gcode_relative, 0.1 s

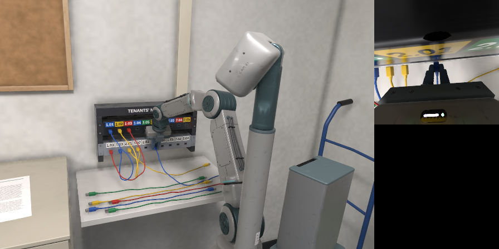R 699 -93 131, 41 -11 -90, -29 -96 -1, 13. Base. Camera -417 627 660, 74 -61 -30, -62 -78 5

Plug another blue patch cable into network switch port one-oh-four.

G91 G1 X0.0 Y0.0 Z0.0 A0.0 B-0.1 C0.1 S27.8
M100 (base) -0.3 0.0 0.0
